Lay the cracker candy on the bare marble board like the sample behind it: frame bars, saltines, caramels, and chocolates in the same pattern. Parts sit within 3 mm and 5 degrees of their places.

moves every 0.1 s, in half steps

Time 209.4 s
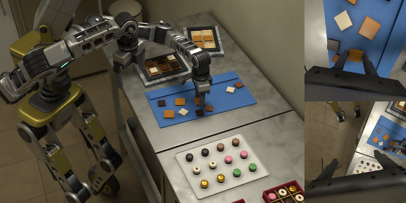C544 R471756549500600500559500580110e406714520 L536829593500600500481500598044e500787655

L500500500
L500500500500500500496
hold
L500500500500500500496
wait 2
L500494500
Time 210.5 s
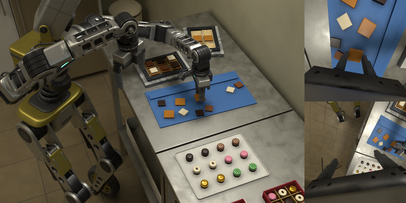C544 R471756549500600500559500580110e406714520 L536822594500600500481500598040e501785655

L513460558500504500500
L518480582
L517492593500504503500
L520498596501506502500
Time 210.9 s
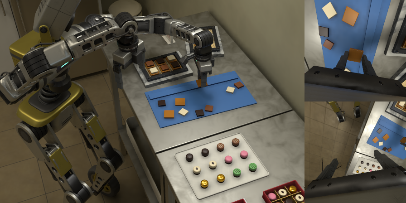C544 R471756549500600500559500580110e406714520 L538816608500600500483500599040e499781667

L520500596500506500500
L520502596500506500500
L520500596
L521500598502504499500
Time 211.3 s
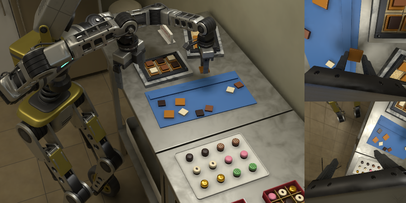C544 R471756549500600500559500580110e406714520 L543816632500600500487500599040e493778680

L521500598502506499500
L520500596500506500500
L520500596500504500500
L520500596500504500500
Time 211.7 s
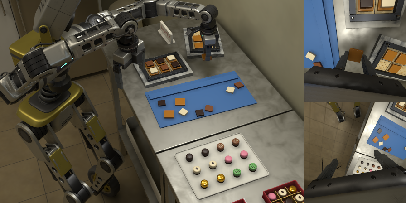C544 R471756549500600500560500580110e406714520 L547816651500600500491500600040e487774689

L518500598500504500500
L520500596502506499500
L520502594502506499500
L517508581
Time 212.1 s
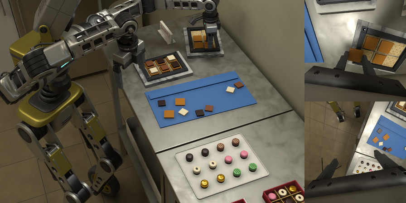C544 R471756549500600500560500580110e406714520 L552816675500600500496500600040e483771693

L511520559500502500500
L507526533
L503524513
L501518502
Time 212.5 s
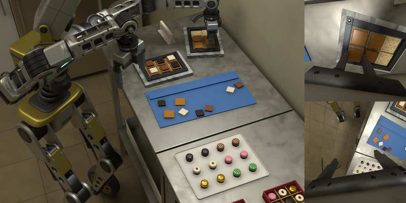C544 R471756549500600500560500580110e406714520 L554821683500600500497500600040e483771694

L500512500
L500510500
hold
L500504500
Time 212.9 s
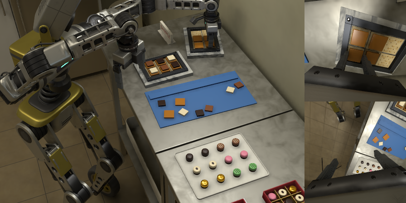C544 R471756549500600500560500580110e406714520 L554823683500600500497500600040e483771694

hold
hold
hold
R480500483 L499500498500502500510
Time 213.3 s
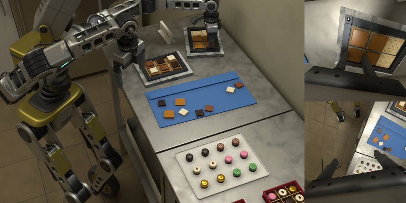C544 R471756548500600500559500580110e406714520 L554824683500600500497500600040e483771694

R457500463 L499498498500502500504
R437498446 L499486498
R428500438e428496444 L499476496
R425500438e422500446 L488472474
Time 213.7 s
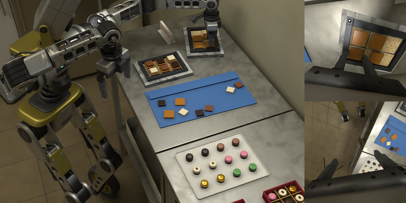C544 R457756536501600500560500580110e394713509 L554820682500600500497500600044e483771694

R424500436e422508449 L474474448
R423500435e423514453 L463484424
R424498436e421518457 L457494407500502500500
R425500435e424522460 L455500402
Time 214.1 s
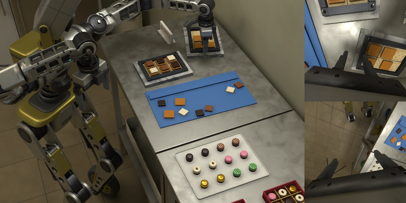C544 R440756522501600500559499580110e376716499 L545817665500600500498500600044e481769696

R425500435e423528466 L453500400498502501500
R424500436e424532470 L453500400498504501500
R425498438e427536473 L455500402
R427500436e431540478 L455500402500502500500
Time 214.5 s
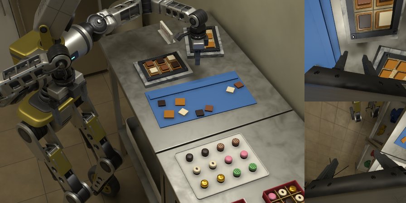C544 R423756508501600500559499580110e358723492 L535817643500600500500500600044e483771694

R427500436e435542482 L455500402e529520467
R437500446e446538489 L453500403498502501500e530520458
R451500458e459528493 L453500403498502501500e535524452
R473500478 L455502402501502502500e537528442
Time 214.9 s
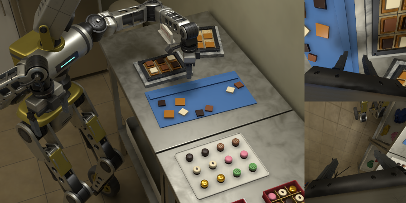C544 R410756497501600500559499580110e346732489 L525817621500600500501500600044e490776685

R493500492 L455500402500502500500
L456500403500502500500
L453500403498502501500e533516424
L455500402498502501500e531500423
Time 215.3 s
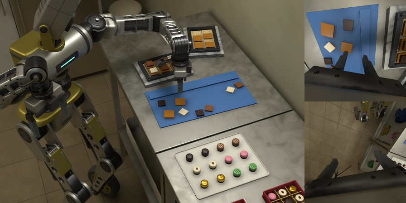C544 R410756497500600500560500580110e345732489 L514817599500600500503500600044e498781669

L455500402500504500500e529490420
L455502404e524484418
L458508412e517486422
L471524435
